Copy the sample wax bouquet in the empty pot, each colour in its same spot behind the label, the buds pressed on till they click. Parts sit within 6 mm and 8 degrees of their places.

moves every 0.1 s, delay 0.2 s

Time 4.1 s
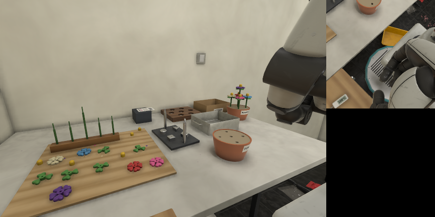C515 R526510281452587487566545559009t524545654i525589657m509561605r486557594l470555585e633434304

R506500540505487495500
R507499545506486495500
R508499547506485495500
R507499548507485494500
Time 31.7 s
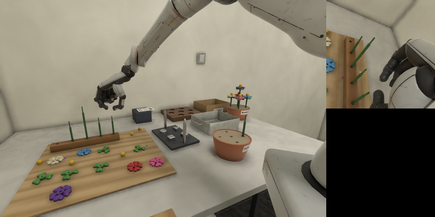C515 R434549423493600501401493513009t525545655i525589657m509561605r486557594l469555585e535449351

R501516496
R501524497
R501528498
R501530498
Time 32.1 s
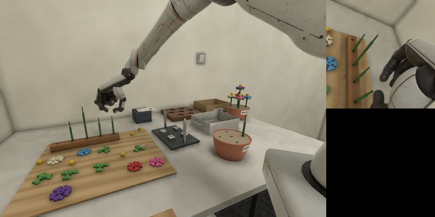C515 R434553422493600501401493513009t525545655i525589657m509561605r486557594l469555585e535450351

R501524499
R502517498
R501508499
hold
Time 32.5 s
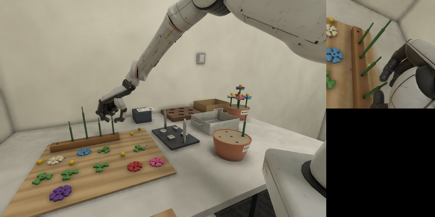C515 R434565422493600500401493513009t525545655i525589657m509561605r486557594l469555585e533455354

hold
R501499499t500503500i500497500
R501499499t500505500i501495500
hold
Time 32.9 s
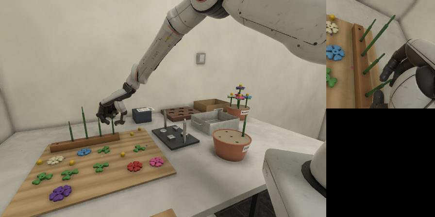C515 R434567422493600501401493513009t525545655i525589657m509561605r486557594l469555585e532456354

Rt500503500i501495500
Rt500502500i500495500
Rt500502500i500495500
Rt500503500i500495500
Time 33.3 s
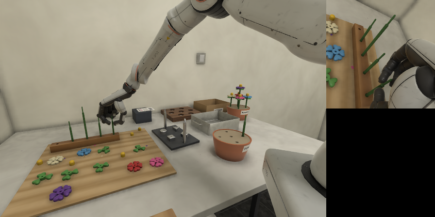C515 R434567422493600501401493513001t525550655i526584657m509561605r486557594l469555585e532456354

Rt499504500i500494500
Rt500504500i501494500
Rt500500499i500498499
Rt501502498i501497497m500500497r500500497l501501497
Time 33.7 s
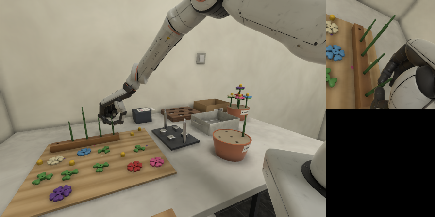C515 R434567422493600501401492513000t524553656i526578658m509561605r486557594l469555585e532456354

Rt501503497m500500495r500500496l501501496
Rt501505498i501496498r500500496
Rm500500495r500500496l501501496
Rt500504499m500500496r500500496
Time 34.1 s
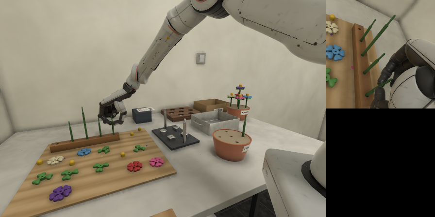C515 R434567422493600501401493513000t525553654i527578657m509562601r486557590l470556581e532456354

Rm500500496r500501496l501501497
Rm500500496r500501496l500501497
hold
Rm500501497r500501497l500501497
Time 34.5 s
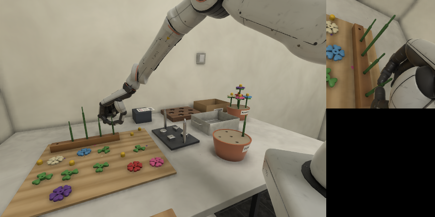C515 R434567422493600501401493513000t524553655i527578657m509562596r486558586l470557577e532456354

hold
R502498499m500501498r499502498
hold
hold
hold
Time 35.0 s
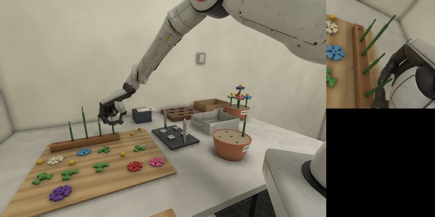C515 R435567422493600501401493513000t524553655i527578657m509563592r486559582l470558574e532456354

R500493499
R501484499
R501473498
R504467498
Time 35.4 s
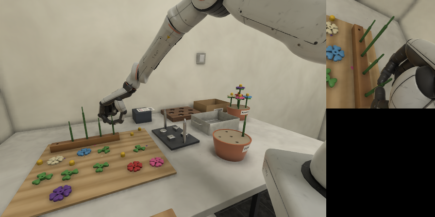C515 R435565422493600501401492513000t524553655i527578657m509563592r485560582l469558574e533455354

R513465495
R525467491
R536470487
R544474485
